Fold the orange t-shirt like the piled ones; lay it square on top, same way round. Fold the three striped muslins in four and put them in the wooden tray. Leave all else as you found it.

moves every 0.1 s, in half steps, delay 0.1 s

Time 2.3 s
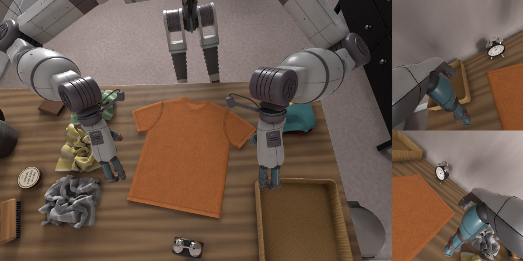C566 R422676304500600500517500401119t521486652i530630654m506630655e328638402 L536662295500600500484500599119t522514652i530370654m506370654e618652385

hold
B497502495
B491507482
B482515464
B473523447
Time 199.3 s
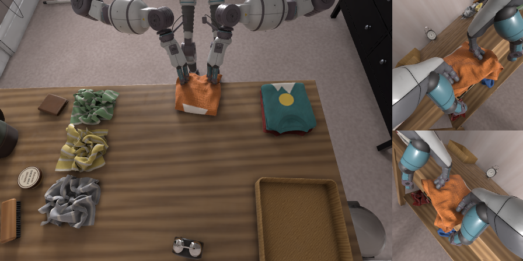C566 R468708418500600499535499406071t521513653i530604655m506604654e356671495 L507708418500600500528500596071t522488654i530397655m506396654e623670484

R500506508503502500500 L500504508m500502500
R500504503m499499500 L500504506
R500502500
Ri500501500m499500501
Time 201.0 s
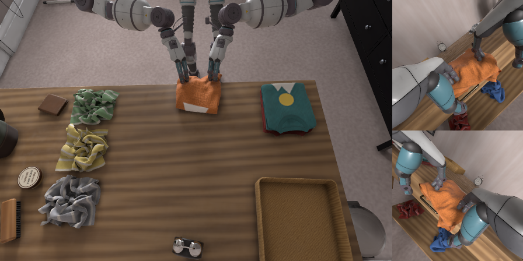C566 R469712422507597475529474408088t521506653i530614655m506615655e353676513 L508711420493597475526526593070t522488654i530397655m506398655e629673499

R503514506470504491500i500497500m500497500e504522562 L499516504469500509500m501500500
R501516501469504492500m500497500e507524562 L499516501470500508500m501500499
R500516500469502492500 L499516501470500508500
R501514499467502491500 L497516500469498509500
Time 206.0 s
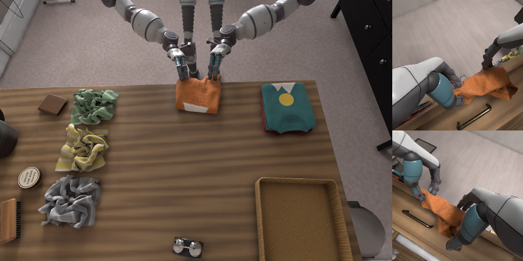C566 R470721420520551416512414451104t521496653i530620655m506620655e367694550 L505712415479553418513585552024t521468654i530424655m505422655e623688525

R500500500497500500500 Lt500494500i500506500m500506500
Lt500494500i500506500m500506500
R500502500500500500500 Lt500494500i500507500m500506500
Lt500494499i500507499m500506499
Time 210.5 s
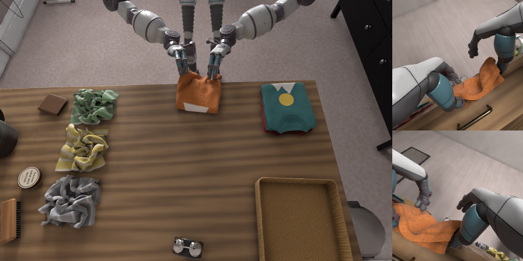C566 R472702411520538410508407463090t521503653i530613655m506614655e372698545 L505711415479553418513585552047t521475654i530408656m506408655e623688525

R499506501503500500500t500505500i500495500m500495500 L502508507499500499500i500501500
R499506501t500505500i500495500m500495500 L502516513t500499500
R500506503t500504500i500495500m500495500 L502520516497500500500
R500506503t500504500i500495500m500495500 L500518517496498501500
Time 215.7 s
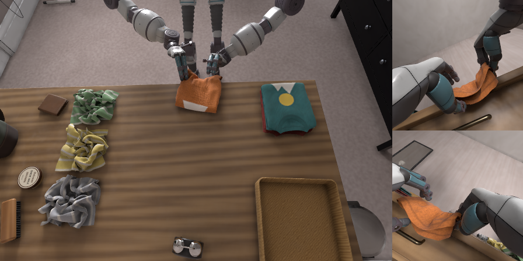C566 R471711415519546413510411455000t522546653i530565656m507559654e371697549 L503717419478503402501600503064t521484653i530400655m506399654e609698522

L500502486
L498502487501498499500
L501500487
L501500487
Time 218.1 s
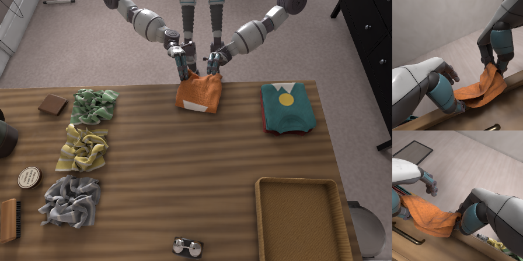C566 R471711415519546413510411455000t522546653i530565656m507559654e371697549 L504710414479508402502600507064t521484653i530400655m506399654e611697521

L500486500506500500500
L499486499
L500488500504500499500
L500486500504502499500
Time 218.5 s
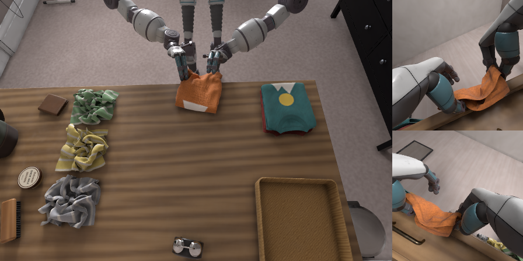C566 R471711415519546413510411455000t522546653i530565656m507559654e371697549 L503707414479510403502599510064t521484653i530400655m506399654e613696522

L500486500506502500500
L500488500504500499500
L500492500
hold
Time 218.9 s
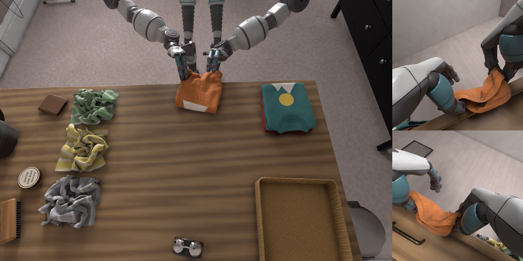C566 R471711415519546413510411455000t522546653i530565656m507559654e371697549 L503705414479514403503599514064t521484653i530400655m506399654e614695523

hold
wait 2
L499502499501500501500t500497500i500503500m500503500
L500504497504502501500t500495500i500505500m500505500
L500504497i500505500m500505500
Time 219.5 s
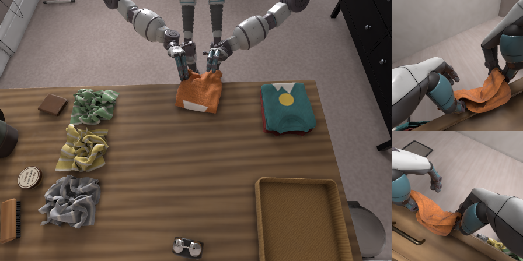C566 R471711415519546413510411455000t522546653i530565656m507559654e371697549 L503705414479514403503599514061t521483653i530402655m506401654e614695523

L500504497504500499500t500496500i500505500m500505500
L499504499504500499500t500496500i500505500m500505500
L500502500506500500500i500505500m500505500
L500502500t500496500i500506500m500505500
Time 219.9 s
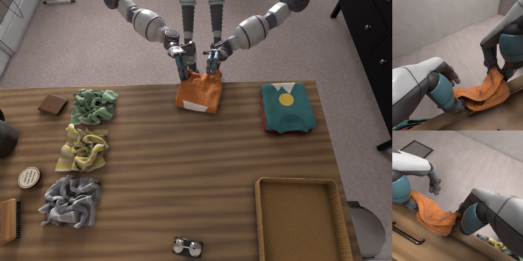C566 R471711415519546413510411455000t522546653i530565656m507559654e371697549 L503706413478517404504598517049t521478653i530408655m506408654e615695523

L500502500503500500500t500496500i500505500m500505500
L500502497504500499500t500496500i500506500m500505500
L501502499504500499500t500496500i500506500m500505500
L500502500504500499500t500496500i500506500m500505500
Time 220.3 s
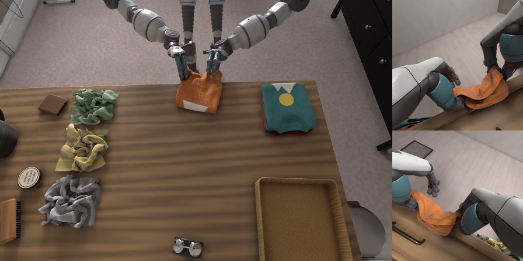C566 R471711415519546413510411455000t522546653i530565656m507559654e371697549 L503706413478520405504598520038t521474653i530416655m506414654e615694523

L500504500504500499500t500496500i500506500m500505500
L499502499504500499500t500495500i500506500m500505500
L500504500504500499500t500495500i500506500m500505500
Lt500495500i500506500m500505500
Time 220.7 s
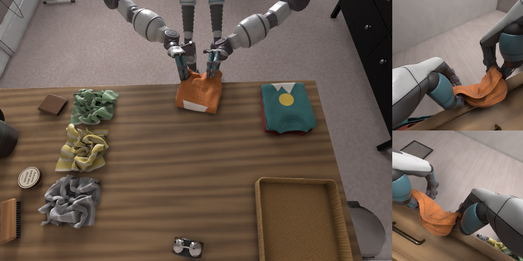C566 R471711415519546413510411455000t522546653i530565656m507559654e371697549 L503707413479523405505597523026t522469653i530423655m506421655e616694524

L501504499503500500500t500495500i500506500m500505500
L500502500506500500500t500495500i500506500m500505500
L500502500t500495500i500506500m500505500
L500502500504500499500t500494500i500507500m500505500
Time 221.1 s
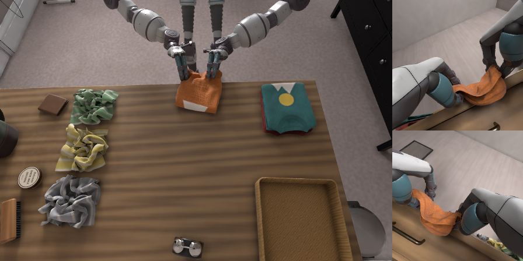C566 R471711415519546413510411455000t522546653i530565656m507559654e371697549 L503708413479526406505597526014t522463653i530430655m506427655e616694524

L500504500504500499500t500494500i500507499m500505500
L500504500504500499500t500493500i500507499m500506500
L501502501504500499500t500492499m500506499
L501502501504500499500t500497499m500506500
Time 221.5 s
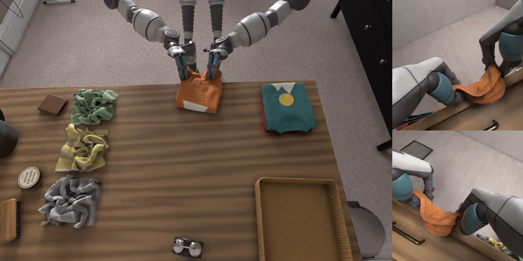C566 R471711415519546413510411455000t522546653i530565656m507559654e371697549 L503709413479529407506596528006t521460655i530435656m506433655e616694525

Lt500494498i500505498m500502499
L500502500503500500500t501479494i499512495m501505497
L500502500t503465488i498520491m501509494
Lt505455482i498525488m501513493
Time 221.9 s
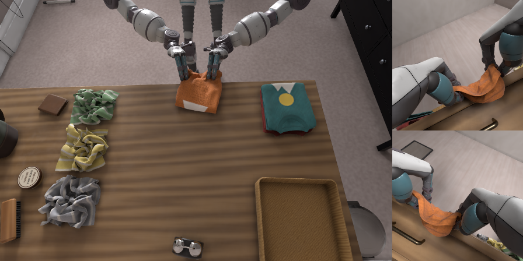C566 R471711415519546413510411455000t522546653i530565656m507559654e371697549 L504709413479531407507595530004t521462654i530439654m506435655e617694525

hold
hold
Li498527487
Lt505458481
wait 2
R500496500501500501500 L499494499503500500500
R499488499504500501500 L500488497504500499500
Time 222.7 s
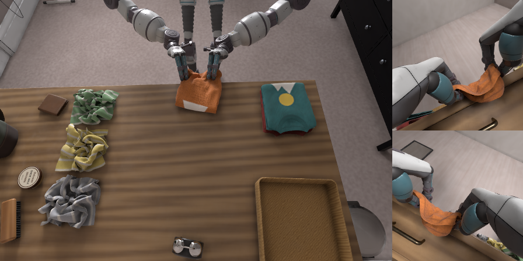C566 R471711415519546413510411455000t522546653i530565656m507559654e371697549 L503709413479531407507595530002t522458654i530437655m506435654e617694525

R500480497506500503500 L500480497508500497500
R499474496507500501500 L501476496511500497500
R501468496507498501500 L500470494514500497500e514488494
R500466494507498501500 L500468494514502497500
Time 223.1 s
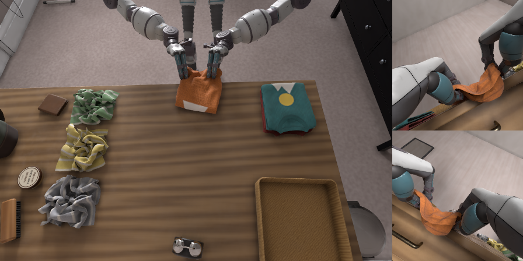C566 R471707414518550415511413451000t522545653i530565656m507559654e371697548 L504705413480537409508593536002t522458654i530437655m506435654e618693526

R500464494509500503500 L500466494514502497500
R500466494509500503500 L500466494515500496500
R501466496507500501500 L500466494514500497500t505458481
R501470496507500501500 L500470497514500497500
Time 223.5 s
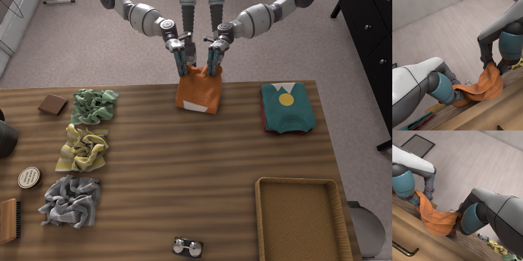C566 R471700413518555418512416447000t522545653i530565656m507559654e368695545 L504699412480547414511588546002t522458654i530437655m506436654e620690524

R499478496 L500478497510502498500
R500482497504500501500 L500484497507502498500
hold
R500496500 L500496500
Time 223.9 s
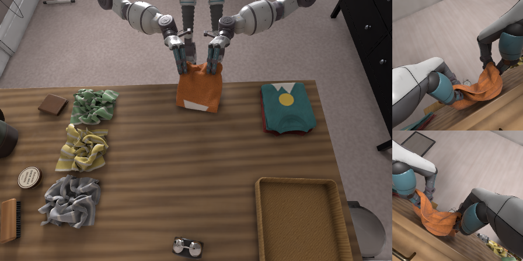C566 R471696413518557420513418444000t522545653i530565656m507559654e366693542 L503696411480552417512585551002t522458654i530437655m506436654e622689522

hold
hold
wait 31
R499496496503500500500 L499494496504500499500
R500490492504500501500 L500488492508500497500
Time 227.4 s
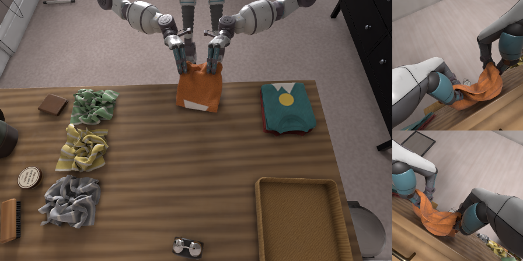C566 R471696413518558420513418444000t522545653i530565656m507559654e366693541 L503695411480553417512585551002t522458654i530437655m506436654e622688522

R498482484509500503500 L500478483511500497500
R500480480511500503500e482484452 L501474479514502497500
R498476476514500503500e481480442 L500468475517504494500
R497474475514500503500e482478441 L501464473520504494500
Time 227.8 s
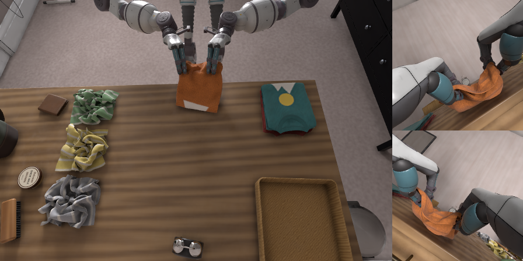C566 R471692410517563424514422439000t522545653i530565656m507559654e364691535 L503691408480560422514580558002t522458654i530437655m506436654e623687517

R497472475516500504500 L500462472520504494500
R497472475516500504500 L500462472520502494500e510464435
R498474473516500504500 L498464470520504494500
R497474472516500504500 L500464469520504494500
